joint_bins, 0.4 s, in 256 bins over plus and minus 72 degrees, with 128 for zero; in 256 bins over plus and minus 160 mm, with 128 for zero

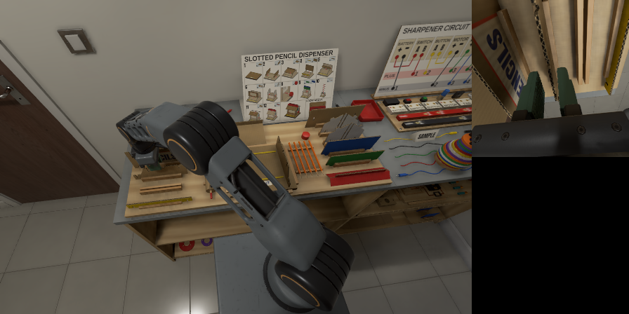R joints -43 50 76 0 54 133, 465 378 114, -1 -1 -100, -100 0 1, 20. Torso joints 586. Base. Head -8 55. Camera 11 156 753, 57 -8 -82, -14 -99 0

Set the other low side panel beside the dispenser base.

128 133 129 128 121 128 1 128 128 128 128 128 128
